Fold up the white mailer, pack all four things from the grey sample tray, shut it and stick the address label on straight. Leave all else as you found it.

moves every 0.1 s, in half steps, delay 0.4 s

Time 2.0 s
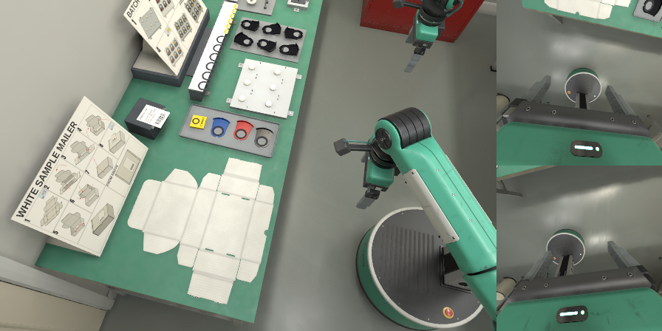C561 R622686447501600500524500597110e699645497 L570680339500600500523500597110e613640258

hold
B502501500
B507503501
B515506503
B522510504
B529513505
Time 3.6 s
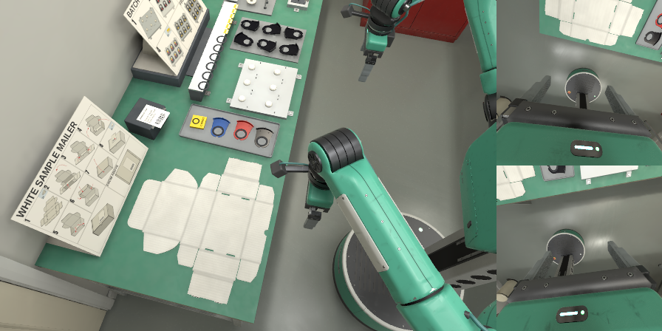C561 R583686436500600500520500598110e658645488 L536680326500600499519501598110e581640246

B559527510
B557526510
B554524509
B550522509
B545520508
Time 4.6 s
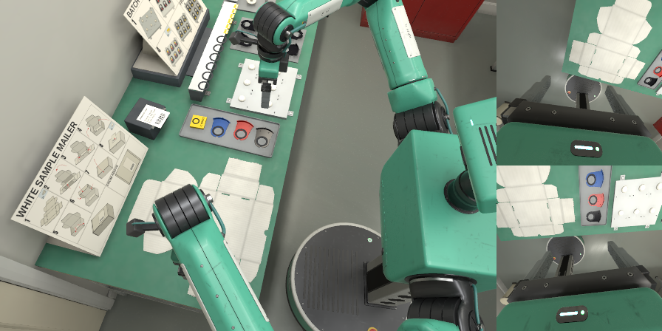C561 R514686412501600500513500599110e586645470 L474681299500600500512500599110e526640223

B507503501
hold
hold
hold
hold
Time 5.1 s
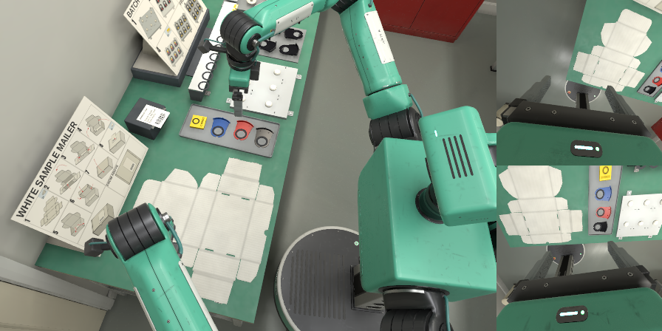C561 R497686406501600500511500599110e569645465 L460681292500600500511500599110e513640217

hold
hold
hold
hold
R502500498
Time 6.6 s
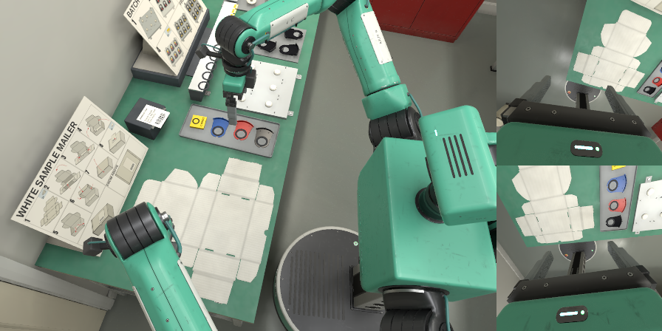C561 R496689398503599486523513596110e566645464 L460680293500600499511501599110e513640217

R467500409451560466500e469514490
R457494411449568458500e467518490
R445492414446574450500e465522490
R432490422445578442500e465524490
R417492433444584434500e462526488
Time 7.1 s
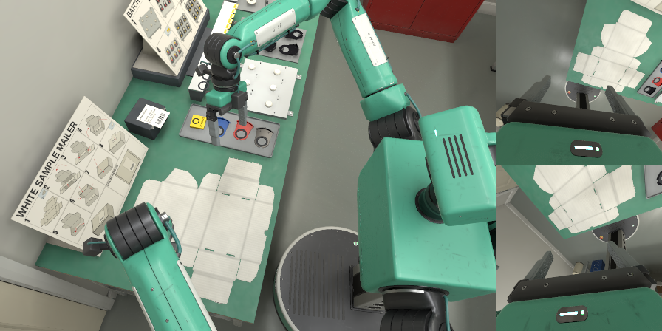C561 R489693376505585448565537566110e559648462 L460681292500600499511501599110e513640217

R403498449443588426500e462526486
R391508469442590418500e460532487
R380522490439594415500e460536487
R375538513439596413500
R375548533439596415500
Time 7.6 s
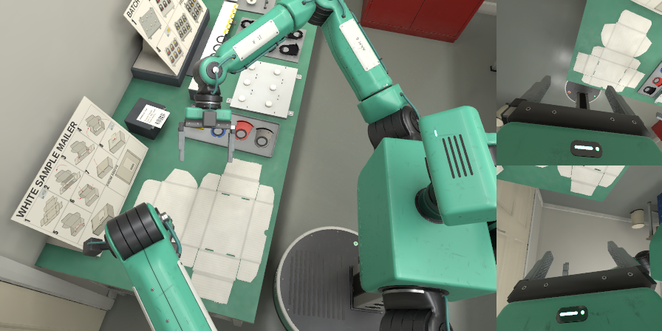C561 R471691356489551414599507492110e550653459 L460681292500600499511501599110e513640217

R379542549443592426500
R387526562449590444500
R398508575456586457500
R415500583463582464500e481528492
R434500587470578465500e483528494
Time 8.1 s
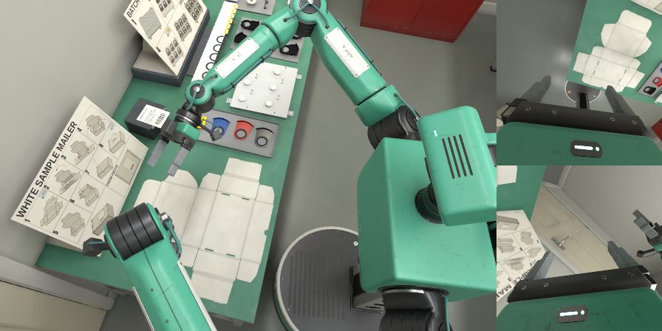C561 R440700358445528421541427446110e541661456 L460681292500600499511501599110e513640217

R457516590473574463500e483530494
R476526587473570459500e483524492
R496542583472570455500e483526492
R513556573470570449500e478526487
R524576564459574443500e474528481
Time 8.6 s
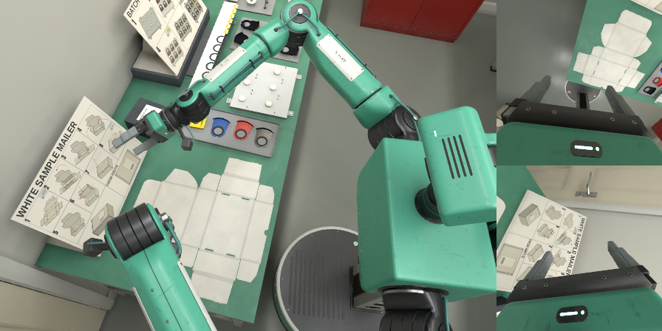C561 R417703379413534465476407471110e537667455 L460681292500600500511500599110e513640217

R528588549449582442500e467532474
R530592531445584448500e462536468
R530584516450580456500e464534468
R529574507457576461500e468528468
R530562500464572466500e470522467
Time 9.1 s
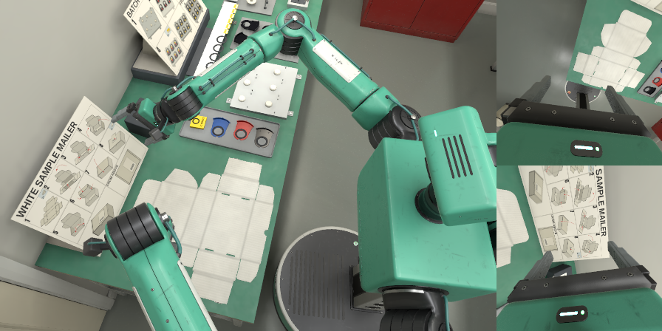C561 R418718398426568503436429529110e532674452 L460681292500600500511500599110e513640217

R532556494470566467500
R533550492474562469500
R533544490476556471500
R531538488481552474500
R529530488487544477500
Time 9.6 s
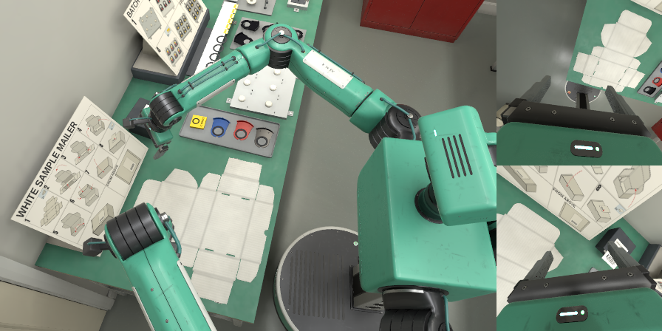C561 R426739401461592509461475589110e525681445 L460681292500600499511500599110e513640217

R527524487489538479500
R523520489492532481500
R519514490494528485500
R515510492495522489500
R511506495497514492500
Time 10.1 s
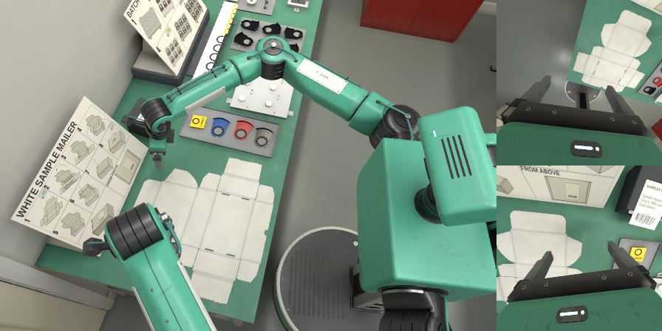C561 R433749398488599504503496600110e521687441 L460681292500600500511500599110e513640217

R508504497497506494500
R506500497500502498500
hold
R502496500
hold
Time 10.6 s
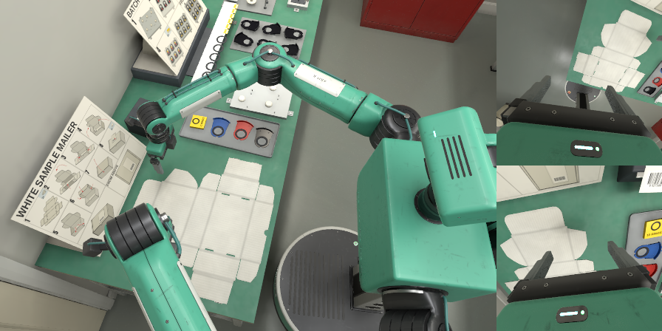C561 R437753396499600500522500597110e520689439 L460681292500600500511500599110e513640217

hold
hold
hold
R504496500
hold
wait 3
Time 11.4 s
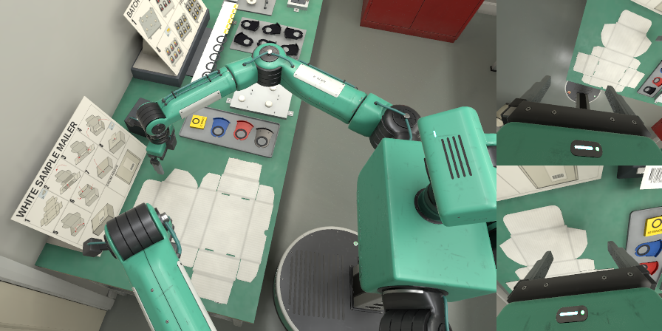C561 R437753396500600500523500597110e520689439 L460681292500600500511500599110e513640217

L505500505502498500500
L506506513506496497500
L507510523512494497500e493504505
L510516535515490494500e493504505
L515518544519488492500e491508505
L517520554525484489500e489514505
L518520562529480486500e489514505
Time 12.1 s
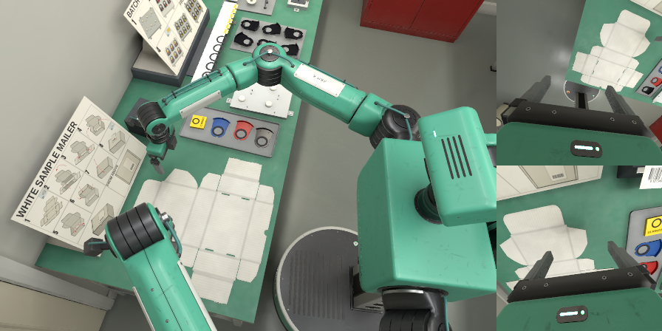C561 R437753396500600500523500597110e520689439 L460681294501600501510499600110e512640217

L523522572532474482500e489516505
L526520579536470478500e487518506
L526516583537464473500e487518506
L525510590540458467500e485522506
L523504592542454461500e482526504
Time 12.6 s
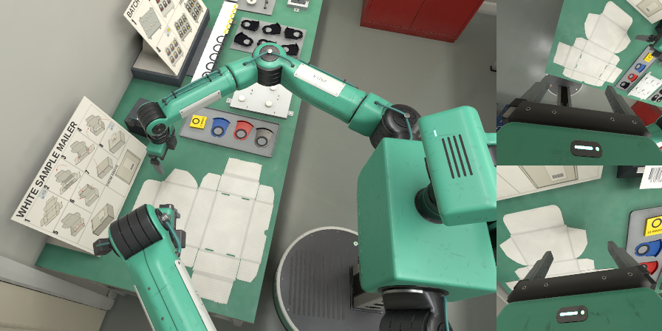C561 R437753396500600500523500597110e520689439 L464687308509597523494477597110e510643218

L519498590541450455500e482528504
L511494587540444447500e482528504
L502492582539438439500e483530506
L489490576538434433500e482532504
L478492567537430427500e482534504
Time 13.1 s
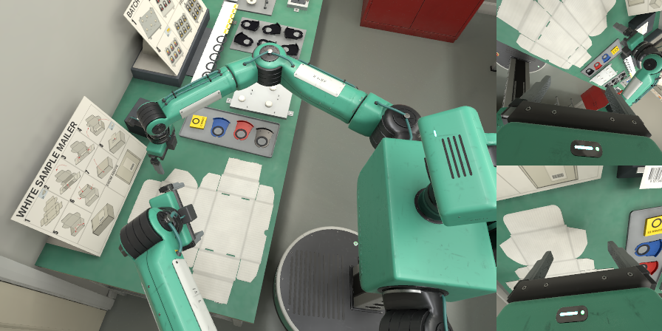C561 R437753396500600500523500597110e520689439 L470690331520578559452456575110e507647219

L462498555537426419500e483534506
L451506542534424413500e483536506
L439518528531420406500e483538506
L435530514530420400500e483538506
L434546502533416389500
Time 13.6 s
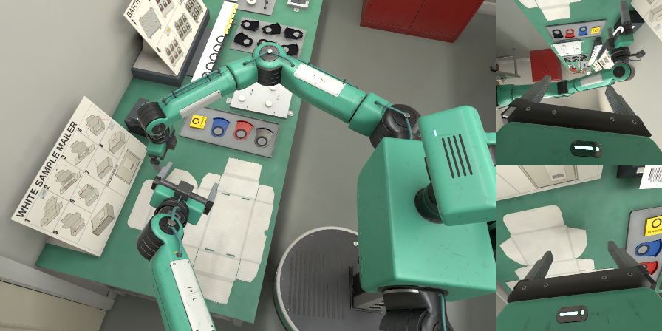C561 R437753396500600500523500597110e520689439 L468689349514547587406478527110e504652219

L439556491532416385500
L449564482532416385500
L465568476533420389500e485534512
L480574472533422393500e486534514
L494572470532424399500e488530514
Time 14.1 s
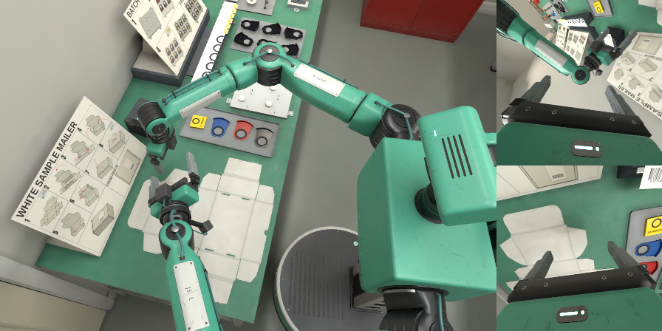C561 R437753396500600500523500597110e520689439 L451697356472525593438569463110e500662221

L510576467529424404500e488528516
L524576465525426408500e490526513
L538576463522426415500e490526513
L550574464516428419500e490526515
L556568463511430426500e491524511
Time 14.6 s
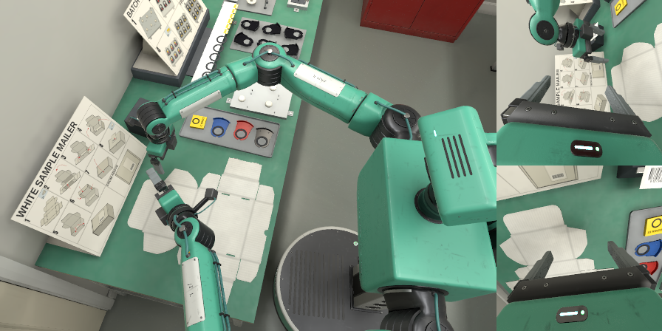C561 R437753396500600500523500597110e520689439 L444716350445544571547586482110e497671223

L566566460508430431500
L570558461502434437500
L574550461497438442500
L574540461494442448500
L574532463490446455500e495524507
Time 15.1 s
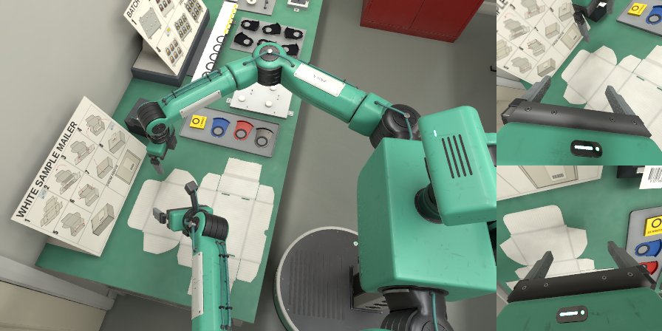C561 R437753396500600500523500597110e520689439 L455735340452575545586531541110e495677226

L570526465489452461500
L567518468488458465500
L561514468486462469500e497516506
Re496498497 L553508473485468476500e497514506
L545506476487474479500e497514508
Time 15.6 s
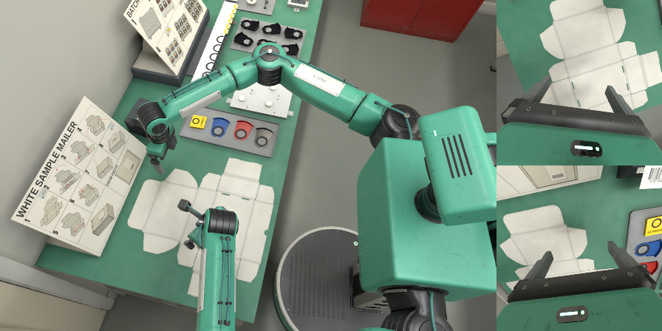C561 R437753396500600500523500597110e520689439 L473747331475595521559498581110e494682227

L538502479488478483500e497512508
L532502482490484487500e498514502
L523500489493488491500
L513498492
L506498497498498498500
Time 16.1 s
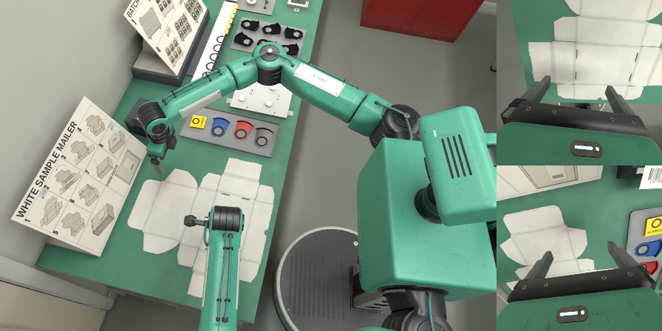C561 R437752396500600500523500597110e520688439 L486750324493600506533497594110e493684228

hold
hold
L502498498
R502498500500500500476 L502500500
R498506502500496500500 L505514511503500512500
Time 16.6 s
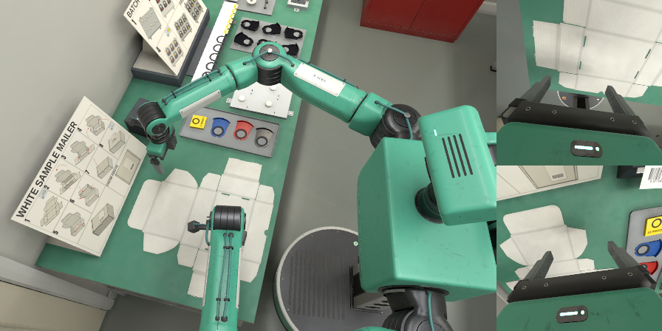C561 R437753396500600500523500597110e520688439 L491750321500600500524500597110e493686229

R493516505500490500465 L509532525507498525496
R489524509500486500500 L512544535508500535500
R487526510498486500473 L515548539509500539494
R485536508498486500500 L515546539509500539500
R478544503500486502489 L515544539511500539495
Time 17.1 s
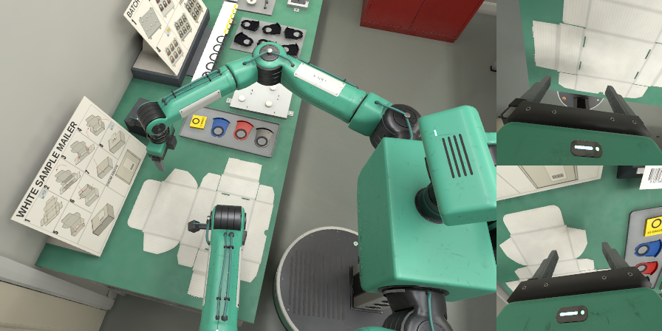C561 R437754396500600500521500598076e519689438 L491752323495600501524500597110e492687231

R467558490500488502500 L515544537511500537500
R459572479500492500500 L515544537509500537500
R463568474 L512540535508500535500e493536561
R471552479e472530435 L512534533508500533500
R484526488 L511520521507500521500
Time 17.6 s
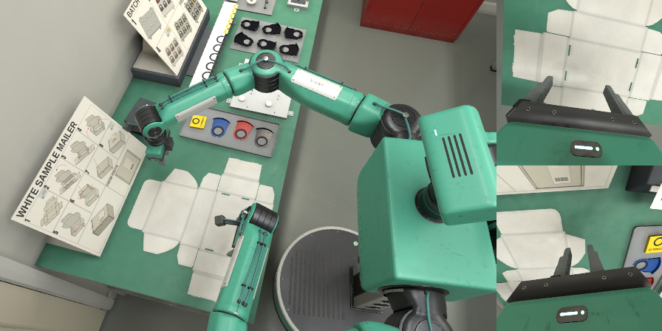C561 R432763398500600499509501600032e516696433 L495765333462592509523500597102e490694243

R495506495 L507506507503500510497
hold
hold
hold
hold
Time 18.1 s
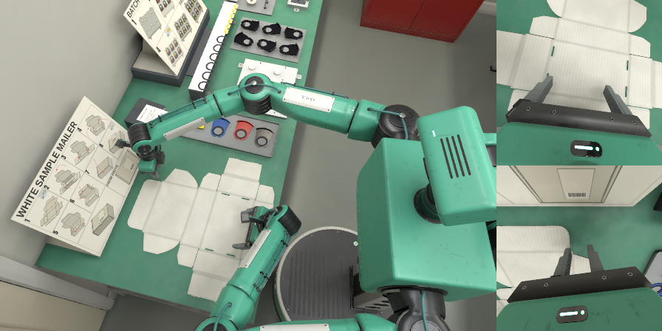C561 R423777394500600499506501600032e511702421 L497774340440579514523500597102e489702255

L502498500
hold
L504498500
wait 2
L502496498
hold
R502498500500500500480 L502500498
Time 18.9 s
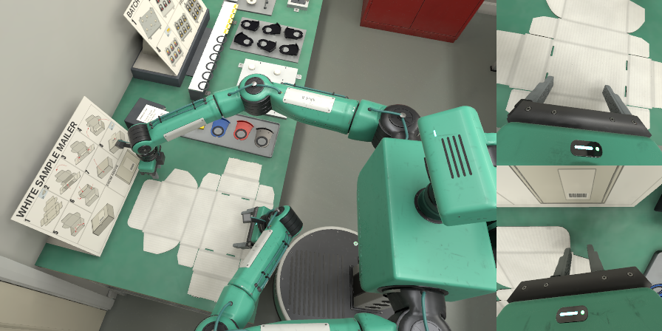C561 R424777394500600499506501600032e511702421 L497774340440579514523500597099e489702255

R502508500 L504518500
R502522500500500500480 L504536500
R502530500 L502542500
R502528500 L502534498
R504522498 L502526498e502512502
R504520498 L504524498
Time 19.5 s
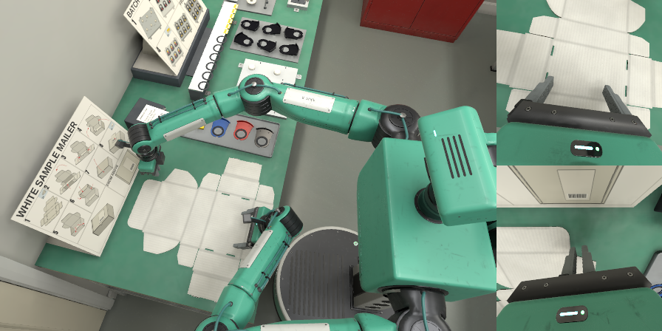C561 R423778394500600499506501600002e511704420 L498776340440579514523500597099e490704255

R504512498 L502520500
hold
hold
R500504496
R499498492500500500500 L502522500
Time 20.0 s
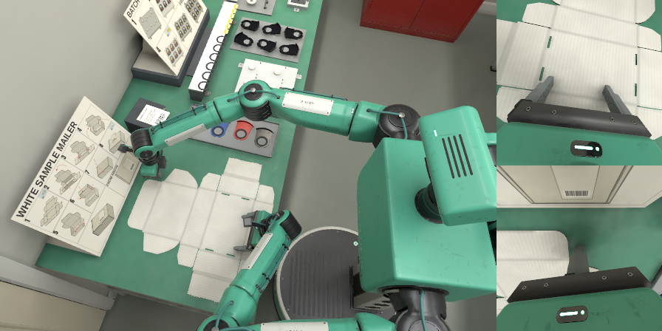C561 R424784394500600499506501600000e511707419 L498782340439578515523500597099e490708256

R499496488
R498496486
R499496488
R499498490
R497498490
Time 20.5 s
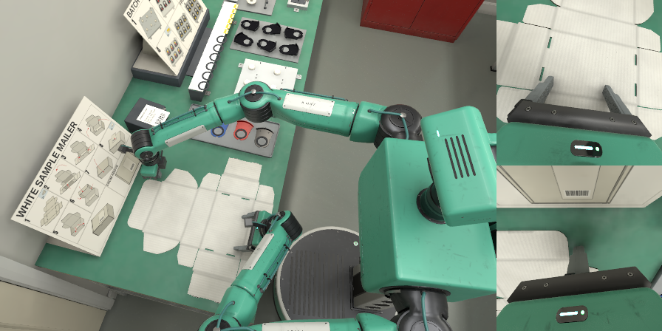C561 R423784393500600500506500600000e510707418 L498782340438577515523500597099e490708256

R497498488
R497496488498498502500
R497494490498496504500
R497490490499496508500
R497490490500496514500
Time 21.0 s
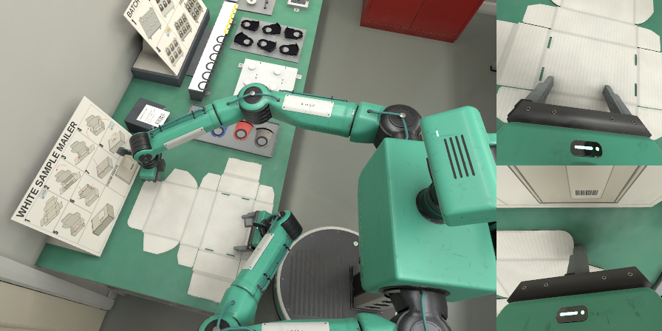C561 R423784391500600500507500600000e510707416 L498782340438577515523500597099e490708256

R499490492500498520500
R499492494501498522500
R499492494499500526500e517488544
R499494492499502528500e517486542
R499492492500504530500
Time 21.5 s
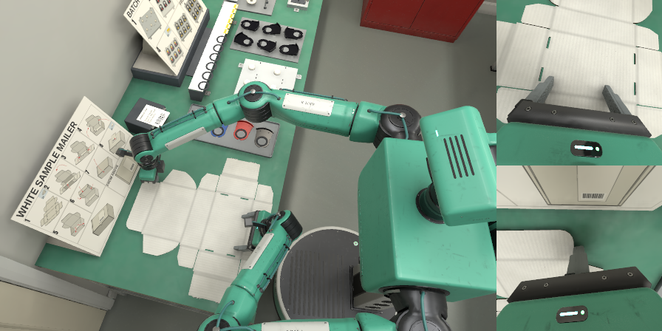C561 R422783390493600500504500600000e511705421 L498782340438577515522499597099e490708256

R499494492500506530500
R501494492500508530500
R501496492499510528500
R501496490497514527500
R501496490493516523500
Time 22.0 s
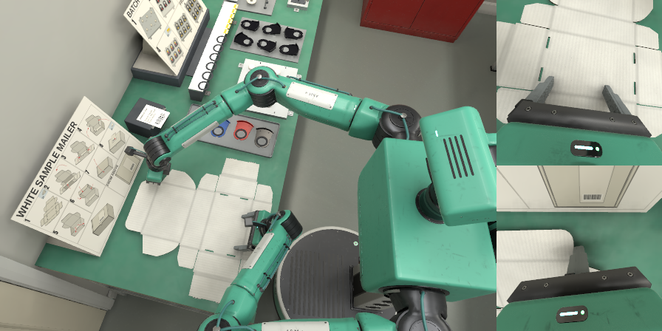C561 R421782389471596502506500600000e515703430 L498782340438577514522500598098e490708256

R501496492488516520500
R503496492482516514500
R503496494475512511500
R503496492471510508500e519514522
R501496492466504506500e521514524
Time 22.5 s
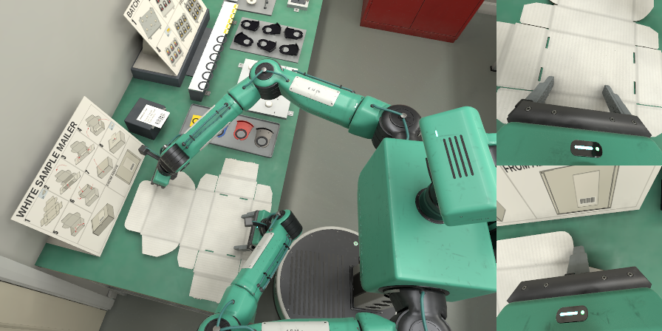C561 R421781388447585506519504598000e520703438 L498782341438577514522500598098e490708256

R501494488462500505500e523518525
R501496490458496503500e525522527
R501496488460494503500e523522521
R499494490468494502500e518514516
R499494492476494501500
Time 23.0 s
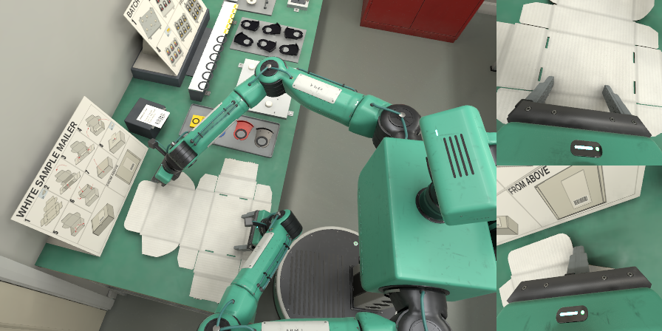C561 R421780387441580495526526593000e524706443 L498782341438577514522499598098e490708256

R499494492480494500500
R499494492480494500500
R499494492480494500500
R501494492480494500500
R501492492480492500500
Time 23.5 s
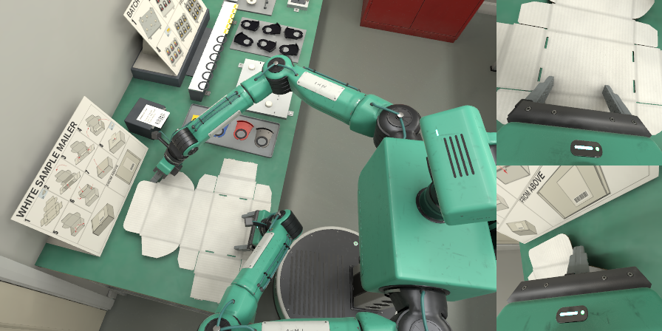C561 R421779386440573467521554581000e530711449 L498782341438577514522500598099e490708256

R501492492480492500500
hold
R499498494
R499498494498500500500
hold
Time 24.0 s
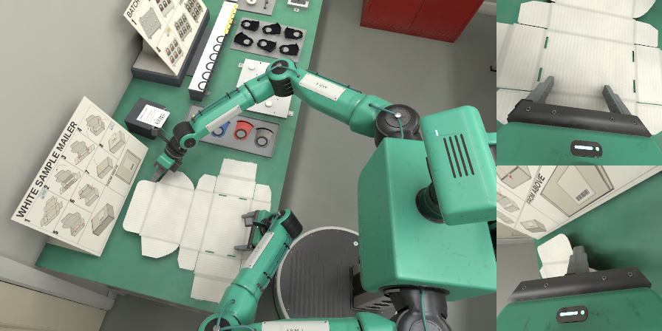C561 R421778385442565451517568571000e534718450 L498782341438577514521500598099e490708256

hold
R503482492490490497500
R505462487479480494500
R512442484479476490500
R520428481486474486500e487488492
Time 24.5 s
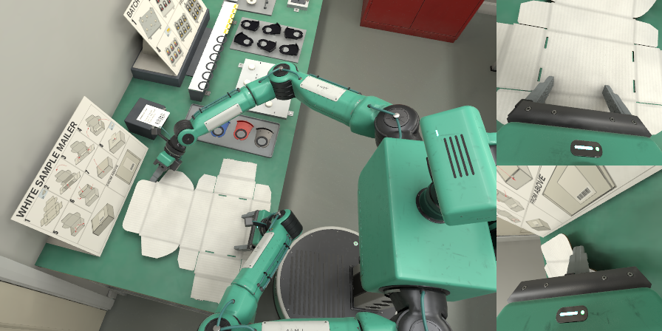C561 R420777385442563448516571568000e534719450 L498782341438577514521500598099e490708256

R532414480492474483500e484462500
R542406479496474482500e489456505
R554406477498478484500e500454516
R564406476498482486500e507454523
R574414475501486488500
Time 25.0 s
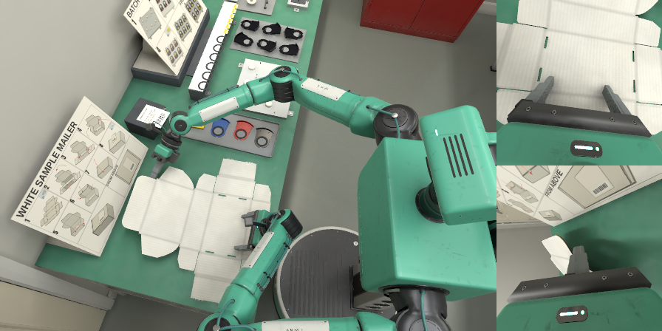C561 R423765383458559431511579561000e534719449 L498782341438577513521500598099e490708256

R580422476505486489500
R588432475507488489500
R592440475507490491500
R600452478507490491500e534464534
R604462479505490491500
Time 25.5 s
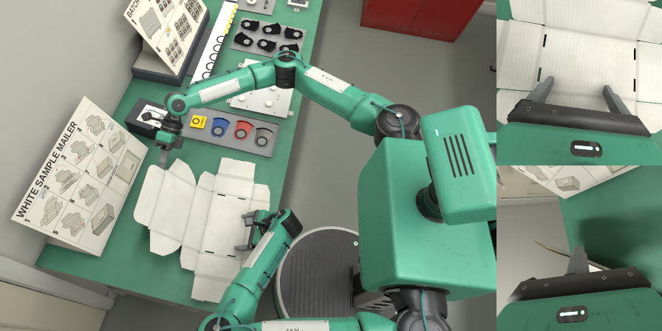C561 R439743378477562425511578562000e537707457 L498782341438577513521500598099e490708257

R608474481503492492500
R608484481501490492500
R610498481499490490500e544498527
R610510481499488488500e544496527
R608522481499488488500
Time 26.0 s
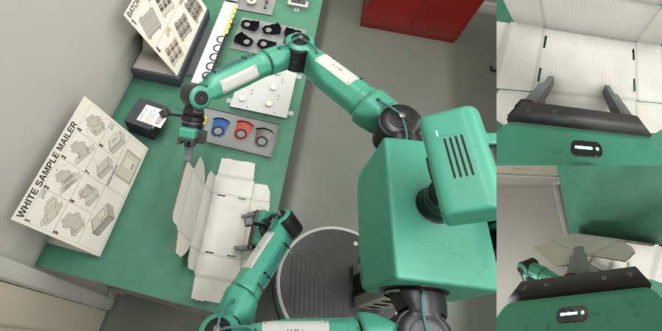C561 R460731373487567427512574566000e545700464 L498782341438577514521500598099e490708256

R605530481499488490500
R599542482499490490500
R593550483499490490500
R575546487
R551536490500496496500
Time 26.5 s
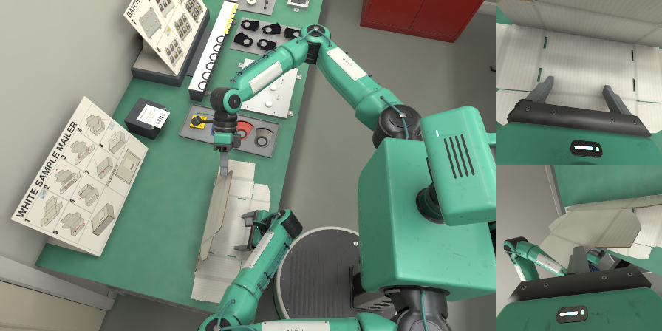C561 R489731368498568426512573567000e557699471 L498782341438577514521500598099e490708256

R528522495
R504504498
R466474504500502502500e483486494
R433450510500504504500
R407444513501506508500
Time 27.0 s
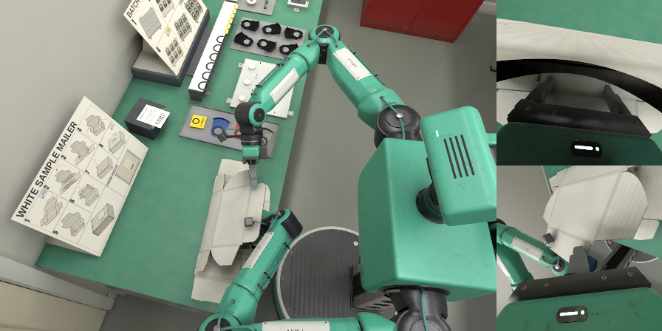C561 R510743364508567426512573567000e566703475 L498782341438577514521500598099e490708256

R397450515501510510500
R389458515501512510500
R387472518501512510500e450490474
R383486516501512510500
R383498516501512510500
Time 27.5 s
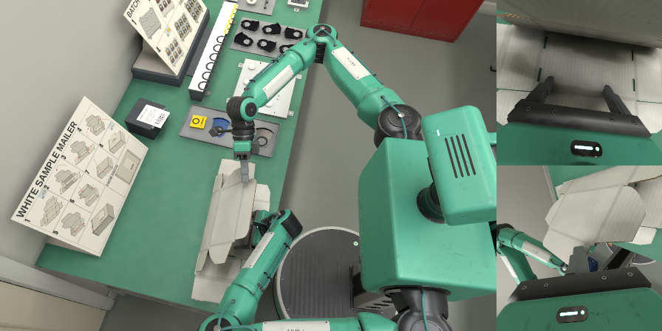C561 R496734367503567426511574567000e559700472 L498782341438577514521500598099e490708256

R385512516501510510500
R388524520499510510500e451512464
R399538534497508508500
R415548551495508507500
R440550572494506503500
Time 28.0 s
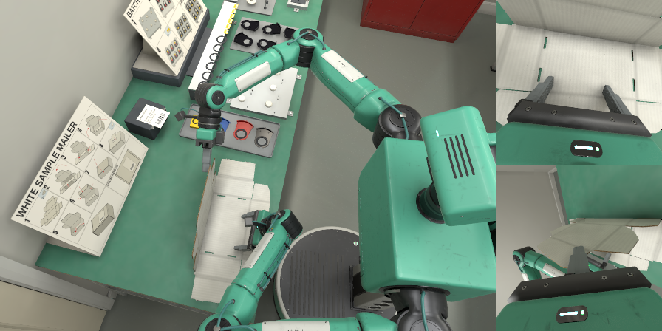C561 R467729372490567427512574566000e546700465 L498782341438577514521500598099e490708256

R466546587496506498500
R493542595495504489500
R515544591496500480500e513510508
R526552565497498472500
R530560535496496466500
